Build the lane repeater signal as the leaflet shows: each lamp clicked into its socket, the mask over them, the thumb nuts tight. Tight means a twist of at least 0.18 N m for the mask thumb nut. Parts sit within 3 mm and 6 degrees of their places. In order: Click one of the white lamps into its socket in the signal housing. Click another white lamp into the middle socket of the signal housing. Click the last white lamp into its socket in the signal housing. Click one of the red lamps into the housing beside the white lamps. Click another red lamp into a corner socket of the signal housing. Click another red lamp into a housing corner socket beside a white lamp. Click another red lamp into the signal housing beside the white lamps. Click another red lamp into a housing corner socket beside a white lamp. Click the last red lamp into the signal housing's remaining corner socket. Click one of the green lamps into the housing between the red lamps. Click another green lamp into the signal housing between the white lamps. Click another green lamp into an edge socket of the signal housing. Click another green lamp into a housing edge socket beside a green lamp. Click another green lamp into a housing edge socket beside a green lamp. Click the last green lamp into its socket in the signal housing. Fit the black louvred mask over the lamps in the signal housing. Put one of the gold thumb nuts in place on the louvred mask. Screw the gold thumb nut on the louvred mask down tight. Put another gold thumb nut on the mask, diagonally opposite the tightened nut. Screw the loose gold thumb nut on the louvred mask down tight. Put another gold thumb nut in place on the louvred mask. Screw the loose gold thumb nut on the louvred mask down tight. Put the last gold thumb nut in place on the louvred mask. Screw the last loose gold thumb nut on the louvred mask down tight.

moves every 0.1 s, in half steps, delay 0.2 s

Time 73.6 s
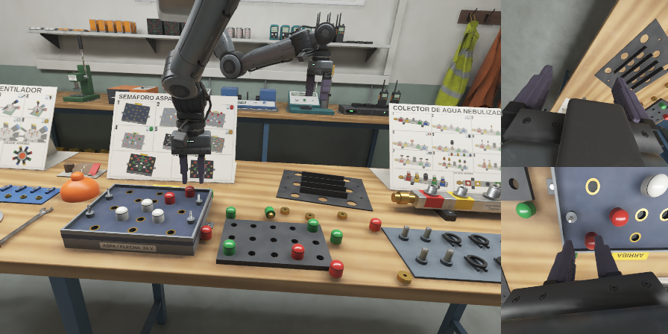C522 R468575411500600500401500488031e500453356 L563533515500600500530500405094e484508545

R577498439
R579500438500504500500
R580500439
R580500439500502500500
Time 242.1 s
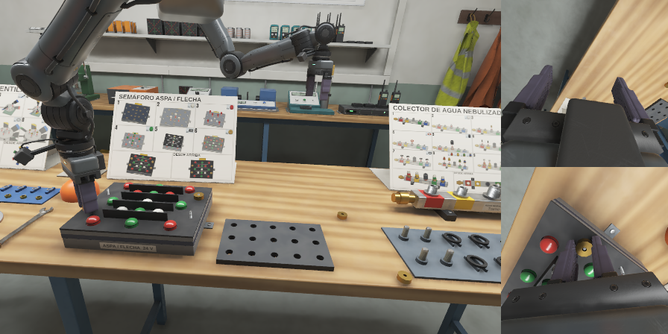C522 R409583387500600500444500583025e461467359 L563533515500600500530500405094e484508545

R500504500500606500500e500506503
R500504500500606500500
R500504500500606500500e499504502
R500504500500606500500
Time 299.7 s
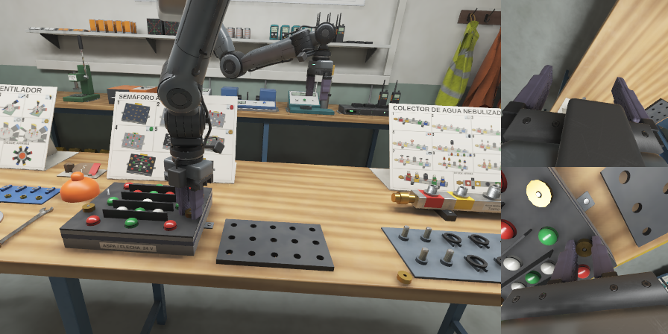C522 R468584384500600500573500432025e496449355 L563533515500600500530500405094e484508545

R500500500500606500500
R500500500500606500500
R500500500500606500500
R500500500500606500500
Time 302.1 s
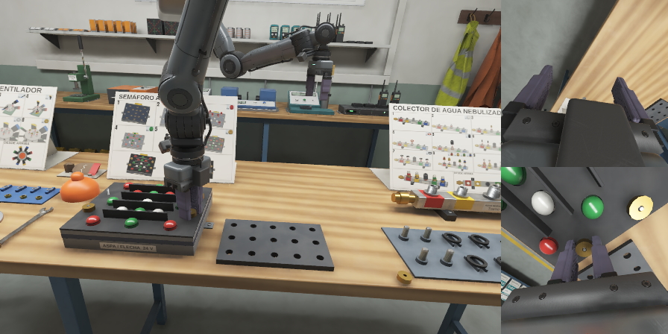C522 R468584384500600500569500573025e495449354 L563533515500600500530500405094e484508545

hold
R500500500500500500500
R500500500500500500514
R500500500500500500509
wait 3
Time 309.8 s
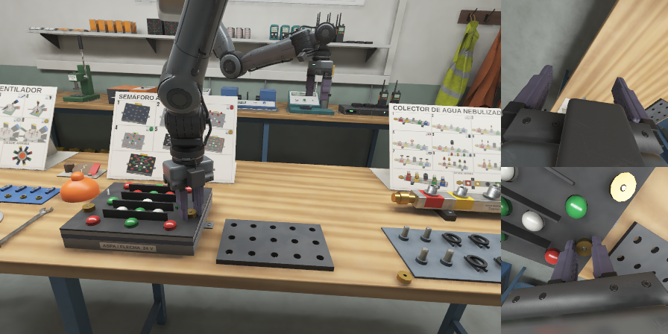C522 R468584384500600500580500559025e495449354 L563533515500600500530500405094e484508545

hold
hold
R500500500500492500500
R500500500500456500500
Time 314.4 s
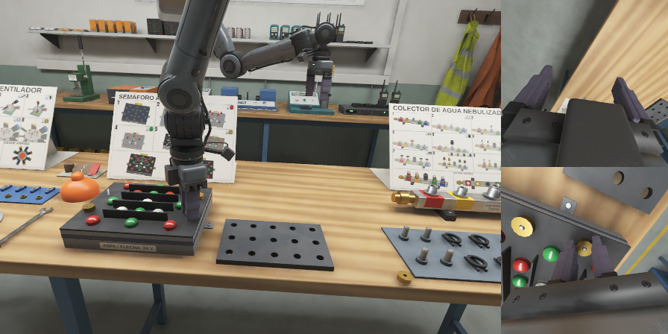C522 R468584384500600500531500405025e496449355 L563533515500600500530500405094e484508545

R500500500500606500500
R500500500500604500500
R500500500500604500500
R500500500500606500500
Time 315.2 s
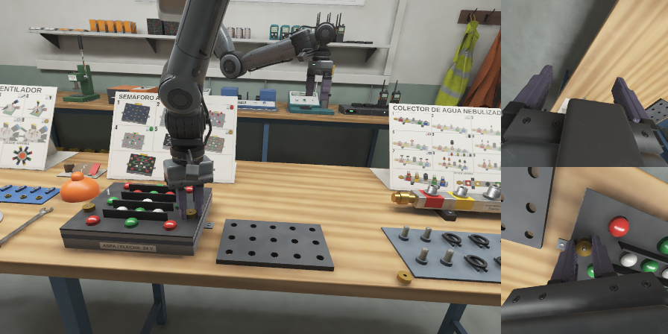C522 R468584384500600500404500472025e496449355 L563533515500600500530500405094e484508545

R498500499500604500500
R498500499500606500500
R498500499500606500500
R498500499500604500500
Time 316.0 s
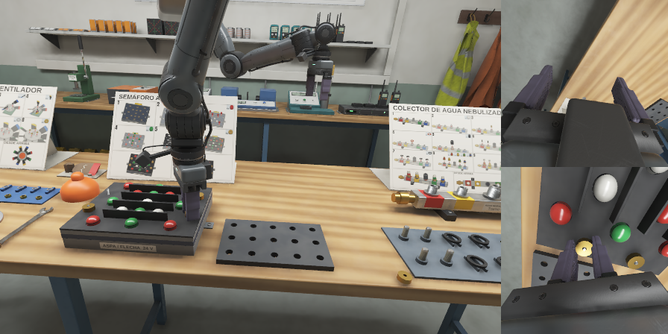C522 R468584384500600500486500599025e495449354 L563533515500600500530500405094e484508545

R498502499500606500500
R497502500500606500500
R500502500500600500500
R501500498500562500500
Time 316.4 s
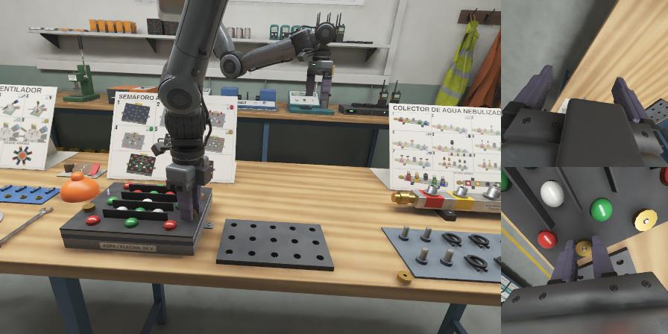C522 R468584384500600500561500579025e495449354 L563533515500600500530500405094e484508545

hold
hold
hold
R500500500500504500514
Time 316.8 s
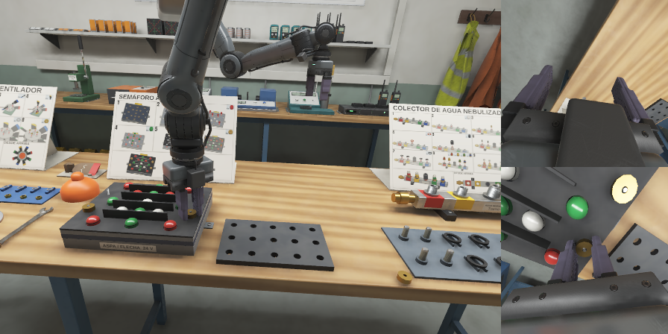C522 R468584384500600500580500561024e495449354 L563533515500600500530500405094e484508545

R500500500500504500511
hold
hold
R500500500
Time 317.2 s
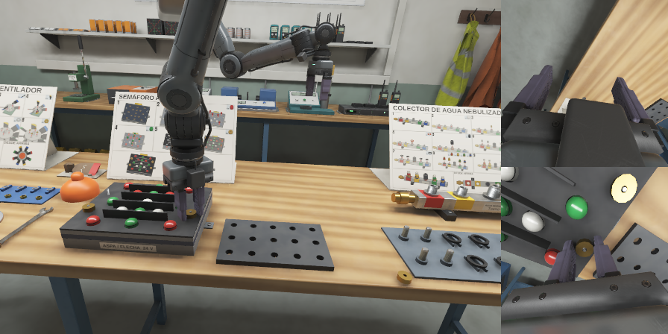C522 R468584384500600500580500559038e495449354 L563533515500600500530500405094e484508545

hold
R501488498
R504464498
R518454494500496500500
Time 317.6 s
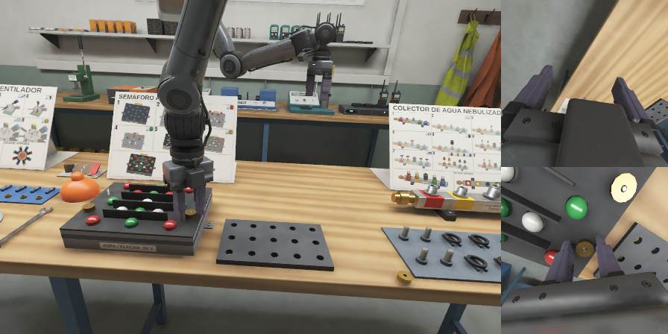C522 R468583384500600500581500559035e496448354 L563533515500600500530500405094e484508545

R537460489500488500500
R557474487500480500505
R568484483500472500500
R576492479500466500500e522464508 Le501500498
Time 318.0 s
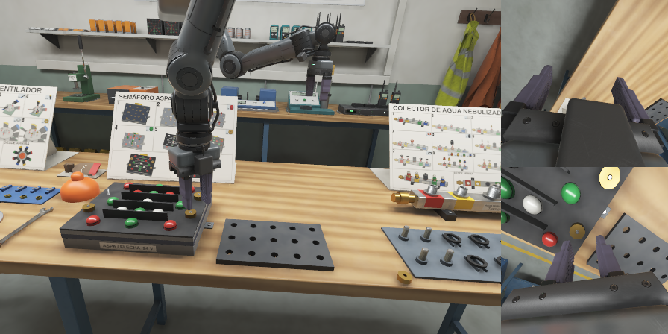C522 R478574381500600500573500568035e504439356 L563533515500600500530500405094e484508545

R584498475500464500500
R591500473500464500500
R593498474500464500500
R594500476500464500500
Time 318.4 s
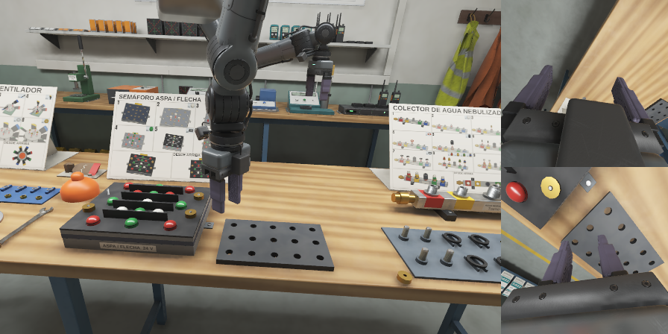C522 R494574377500600500555500584040e509432357 L563533515500600500530500405094e484508545

R591500476500464500500
R590500475500464500500
R591500473500464500500
R593500474500464500500
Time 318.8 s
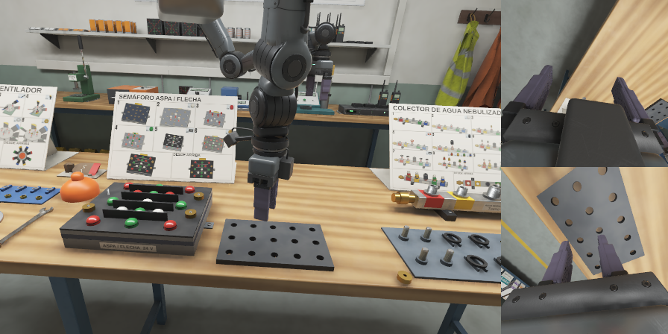C522 R515574371500600500530500595040e511429358 L563533515500600500530500405094e484508545

R591500476500464500500
R591500476498464499500
R593500474498466499500
R593500474500466500500
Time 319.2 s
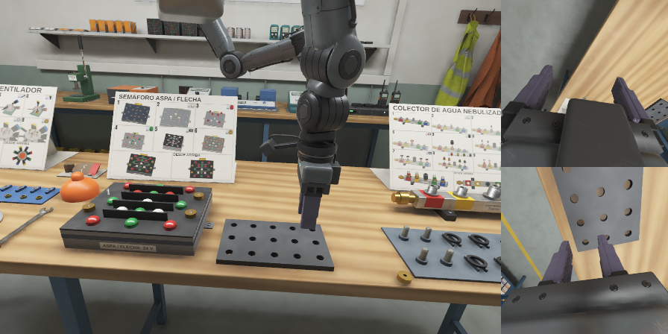C522 R535574365500600500502500600040e510433358 L563533515500600500530500405094e484508545

R593500474500464500500
R593500474498464499500
R591500473497464500500
R584502475499464502500
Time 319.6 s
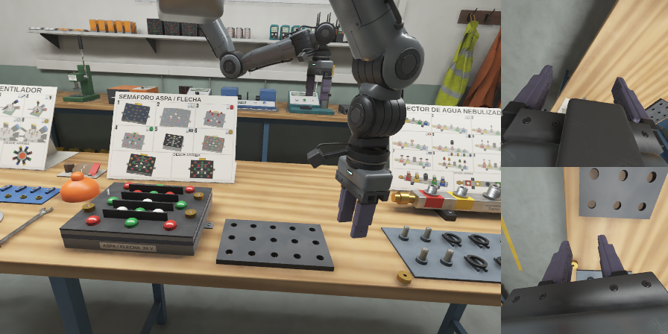C522 R556574359501600500475500597040e506447357 L563533515500600500530500405094e484508545

R576506482500464500500
R565516483498468499500
R557526484498478499500
R542536490500488500500
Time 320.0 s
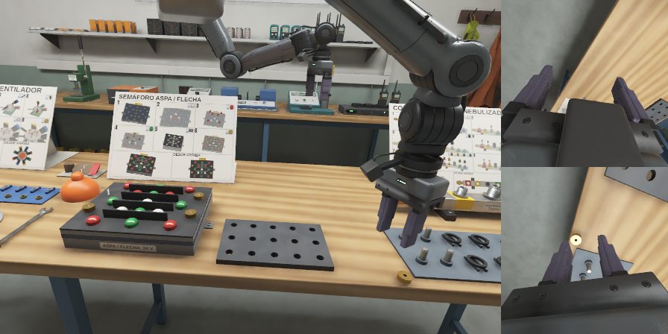C522 R574576354500600501449500586040e512465364 L563533515500600500530500405094e484508545

R521546494
R505540497497500500500
R500520497
R503504497
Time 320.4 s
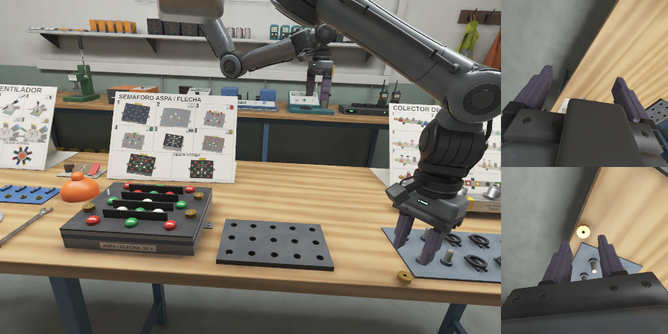C522 R578584354500600501447499585040e520474374 L563533515500600500530500405094e484508545

hold
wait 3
R498500499
hold
hold
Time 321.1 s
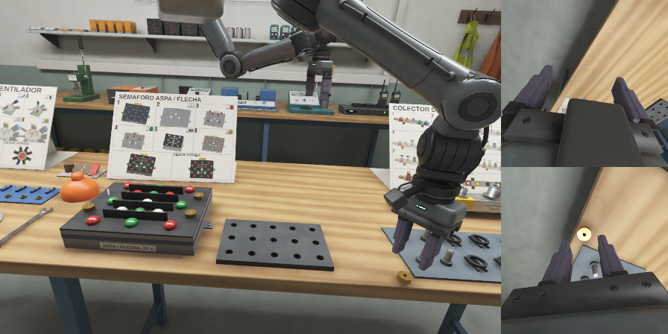C522 R578584353500600500447500585040e520475374 L563533515500600500530500405094e484508545

hold
R502508501
R502522501
R502542501
R499556502
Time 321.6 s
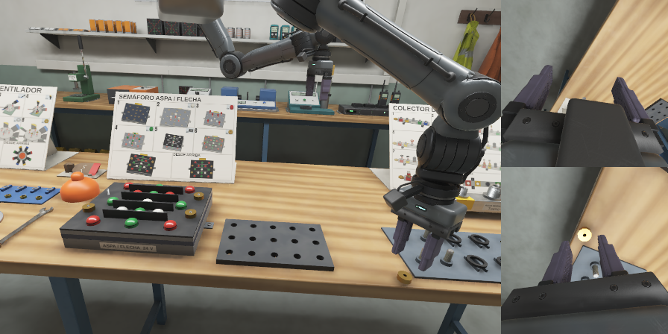C522 R578586353500600500447500585040e521476376 L563533515500600500530500405094e484508545

R494554508502500501500e550530571
R499532502500500500500e545518565
R509508492e528508538
R506498492e510502513
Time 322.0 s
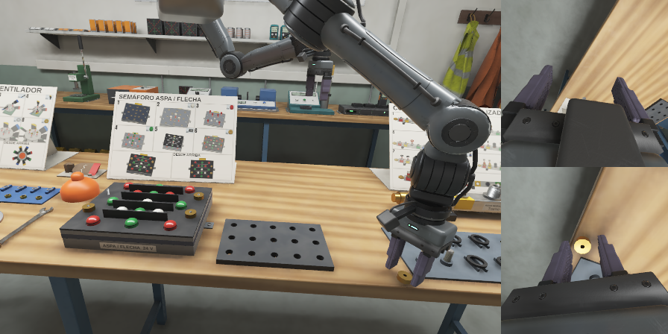C522 R577597354499600501447499585040e531482390 L563533515500600500530500405094e484508545

Re500500503
R499500502498500499460
Re500500500
hold
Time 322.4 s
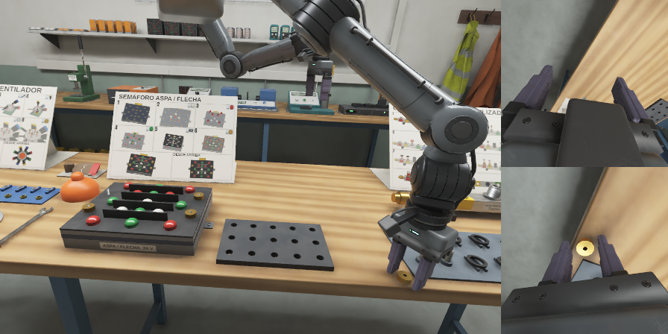C522 R578597353500600500447500585040e532482391 L563533515500600500530500405094e484508545

hold
hold
hold
hold
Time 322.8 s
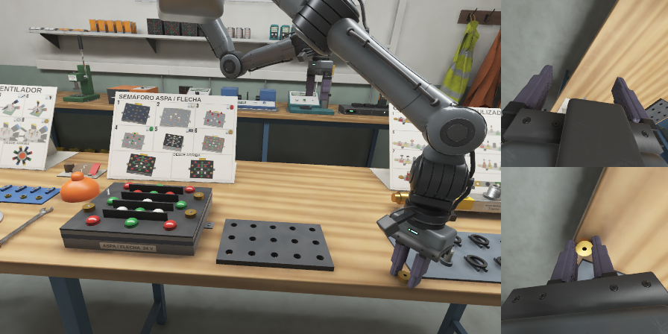C522 R578597353501600500447500585025e532482392 L563533515500600500530500405094e484508545

hold
R496492502502500501500e474488459
R499476502e456478431
R502462494e461472440
R503452497e464464443
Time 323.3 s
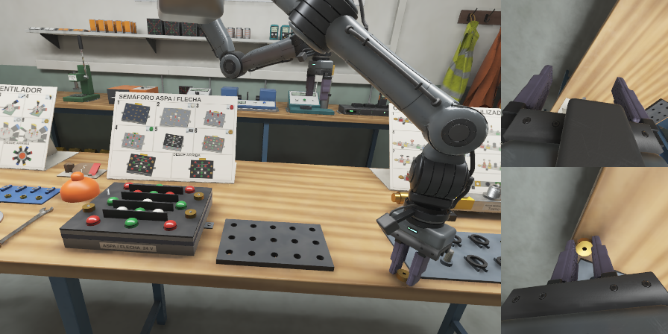C522 R578594354500600500447500585025e527480384 L563533515500600500530500405094e484508545

R497430503500500500500e457446432
R487416503500498500500e453432428
R469432506500492500500
R449460515502486501500
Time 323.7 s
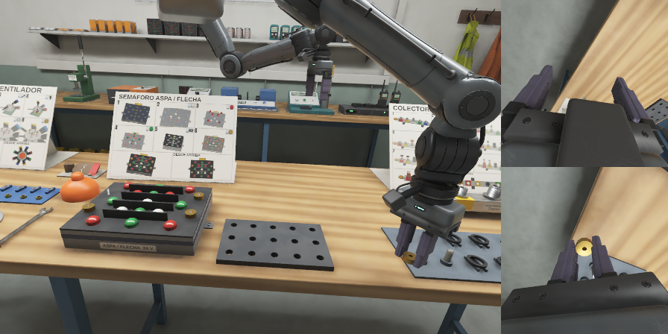C522 R577580353501600499446501584025e518469370 L563533515500600500530500405094e484508545

R436480523502476501500
R429488525500466500500
R419496527500464500500
R411500531502464501500
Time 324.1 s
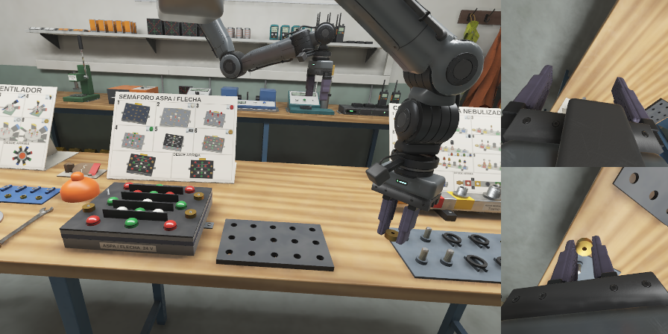C522 R564574358500600499432501573025e509454360 L563533515500600500530500405094e484508545

R408500531503464500500
R406498530503464500500
R406500530502464501500
R408500528500464500500
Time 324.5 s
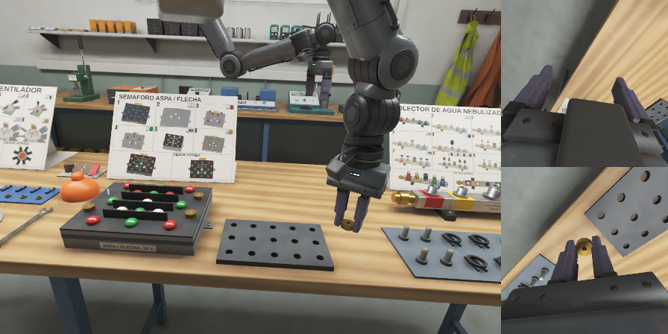C522 R544574364501600500414501552025e507438357 L563533515500600500530500405094e484508545

R408500528500464500500
R408500528500464500500
R409500530500464500500
R406500530500464500500
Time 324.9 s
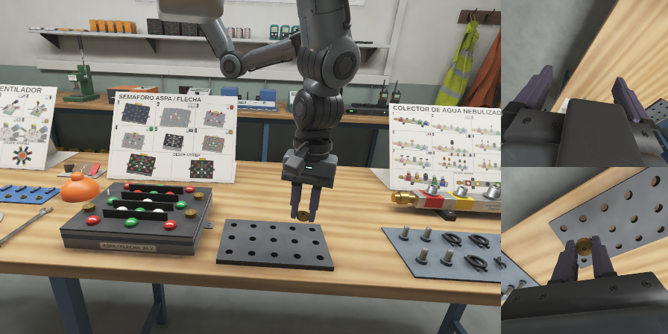C522 R524574371500600500403501526025e508431357 L563533515500600500530500405094e484508545

R406500530502466501500
R406500530500466500500
R409500530500464500500
R409502530500464500500
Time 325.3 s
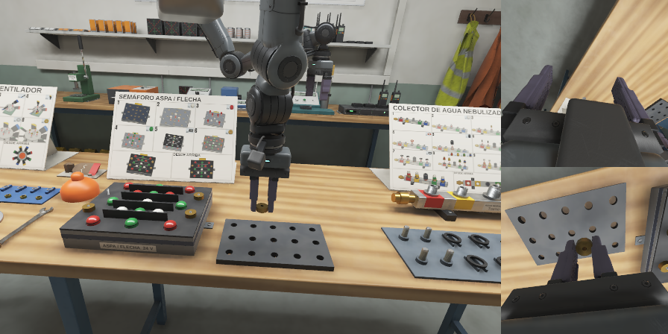C522 R503574378500600500400500499025e508430357 L563533515500600500530500405094e484508545

R408502528500464500500
R406500530500464500500
R406500530500464500500
R409500530500464500500
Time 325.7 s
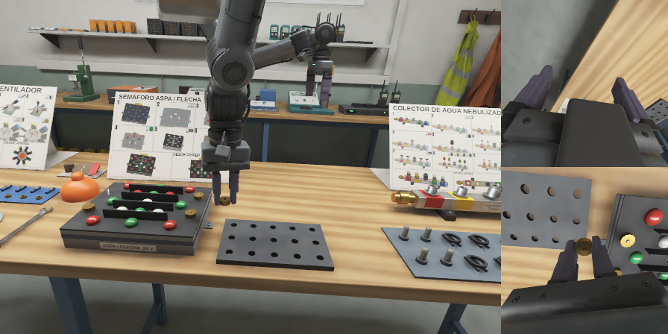C522 R480574385500600500405500468025e505436356 L563533515500600500530500405094e484508545

R409500530501464498500
R406500530501464498500
R406500530500464500500
R408500528500464500500
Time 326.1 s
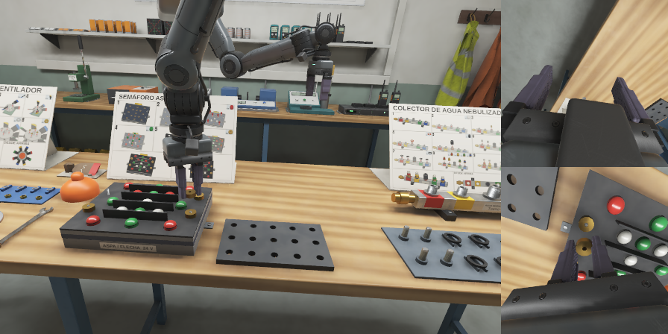C522 R462574391500600500415500447025e497446354 L563533515500600500530500405094e484508545

R409500530500464500500
R408500531498462499500
R406500530498462499500
R408500528500464500500
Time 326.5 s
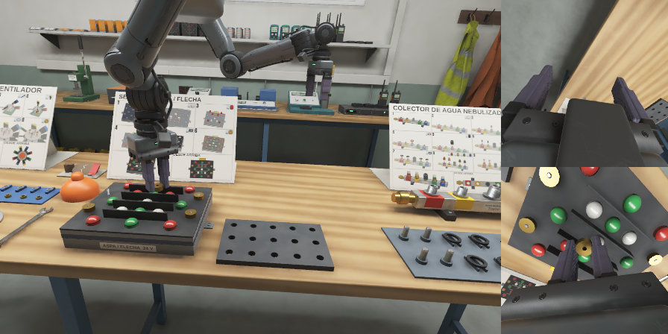C522 R442574398500600500434500425025e484458355 L563533515500600500530500405094e484508545

R411502528500464500500
R419502527500464500500
R429502525500464500500
R441506519500468500500
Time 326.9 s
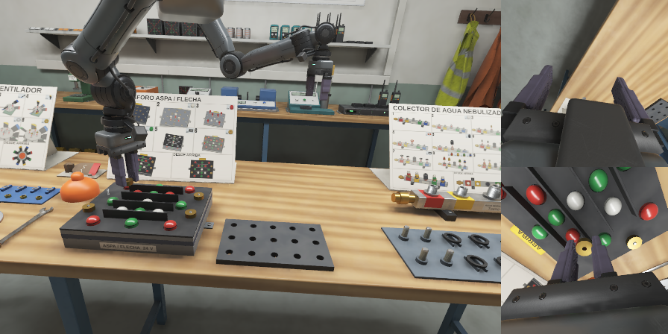C522 R422574404500600500457500410025e468467358 L563533515500600500530500405094e484508545

R452514515
R463518511500486500500
R479510506500458500500e493520512
R496502502500430500500
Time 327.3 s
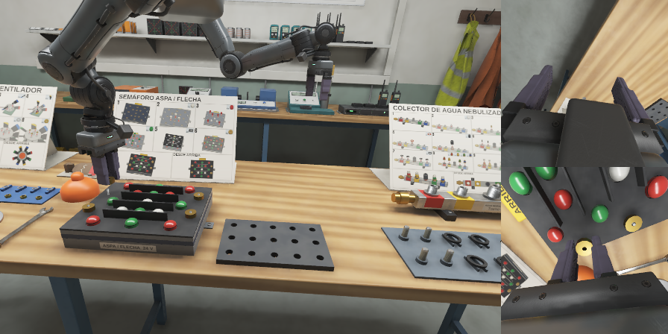C522 R411577407501600500473500404025e459473362 L563533515500600500530500405094e484508545

R503502500500418500500
R500500500499428502500
R500498500500460500500
hold
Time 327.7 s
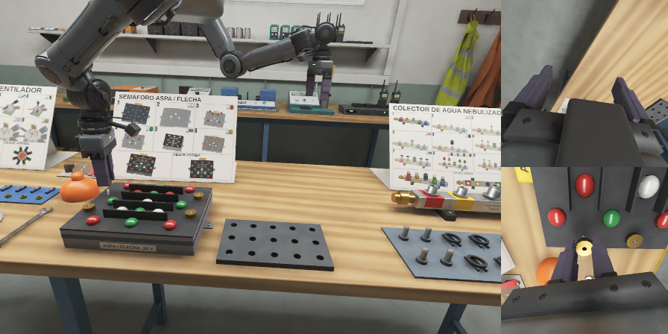C522 R410577408500600500528500404025e461475364 L563533515500600500530500405094e484508545

R500500500
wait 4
R502500501
hold
hold
hold
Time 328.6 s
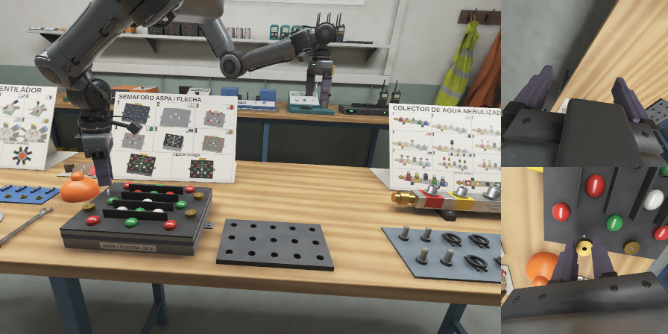C522 R411577408500600500532500405025e461476364 L563533515500600500530500405094e484508545

R500502500500488500500
R500506500499476502500
R499506502499472502500
R497504500500472500500
R498506499500472500500
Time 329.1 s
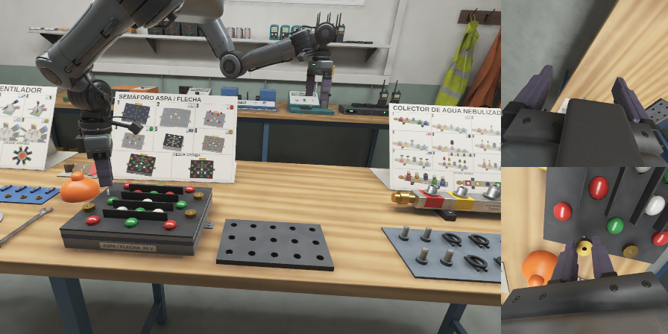C522 R411578408500600500543500410025e461476364 L563533515500600500530500405094e484508545

R500508500500476500500
R502510501500486500500
R500512500
R500510500
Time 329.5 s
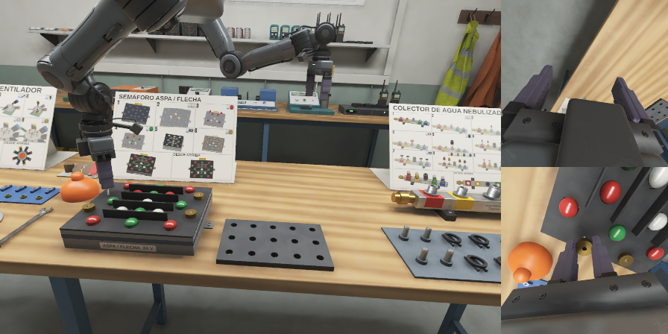C522 R410579408500600500560500420025e461478365 L563533515500600500530500405094e484508545

hold
hold
hold
R501504498
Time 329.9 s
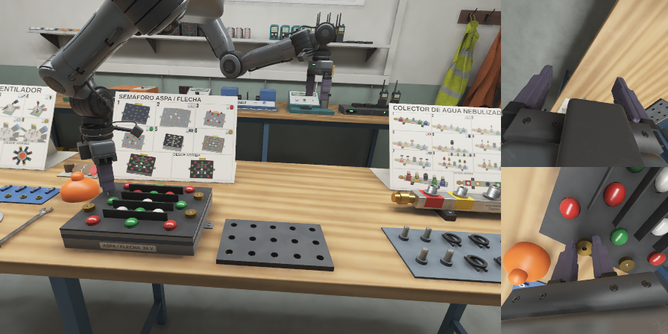C522 R410581408500600500560500420025e461478365 L563533515500600500530500405094e484508545

R500510500
R500512500
R500508500500506500500
R500504500500544500500
R500504500500584500500
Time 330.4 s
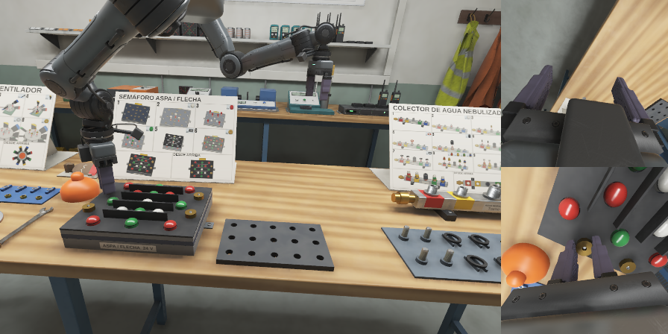C522 R410583408500600500560500420025e461479365 L563533515500600500530500405094e484508545

R500504500500602500500
R500504500500606500500
R500504500500608500500
R500504500500606500500e490492497
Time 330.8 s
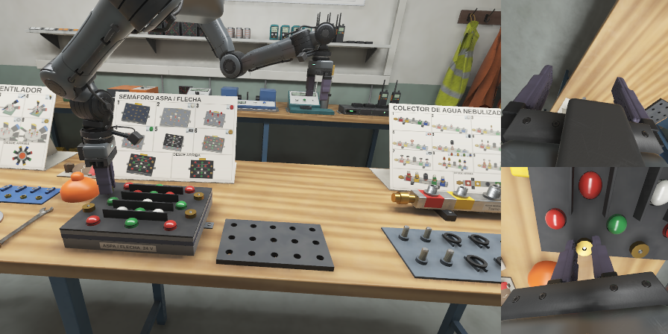C522 R410583408500600500502500400025e458476364 L563533515500600500530500405094e484508545

R501504498500606500500
R501504498500608500500
R501504498500606500500
R500504500500606500500
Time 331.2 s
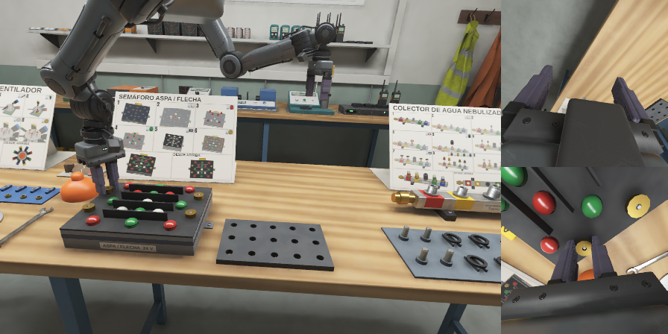C522 R410583408500600500429500429025e455473363 L563533515500600500530500405094e484508545

R498504499500606500500e496500502
R498504499500606500500
R498504499500606500500e500504503
R498504499500606500500e502504501
